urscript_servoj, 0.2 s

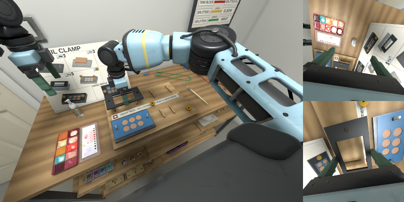R joints 131 11 -107 70 107 -81 144, 591 -56 85, 1 -1 -100, -100 -2 -1, 99. L joints 128 20 -79 58 91 -108 -48, 628 175 208, -1 1 -100, 100 4 -1, 110. Torso joints 391. Base. Head -24 46. Camera 194 -32 435, 63 -28 -72, -41 -91 0
servoj([2.2941, 0.1979, -1.8678, 1.2203, 1.8618, -1.4209, 2.5214]) # right
rq_move(25) # right
servoj([2.2413, 0.3404, -1.3826, 1.0085, 1.5845, -1.8833, -0.8454]) # left
rq_move(0) # left
set_torso([0.391])
set_base([0.000, 0.000, 0.0000])
set_head([-0.4205, 0.8049])

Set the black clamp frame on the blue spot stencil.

servoj([2.3528, 0.2716, -1.8693, 1.4350, 1.8785, -1.4023, 2.6486]) # right
rq_move(54) # right
servoj([2.2429, 0.3401, -1.3825, 1.0080, 1.5842, -1.8837, -0.8457]) # left
set_head([-0.4192, 0.8045])
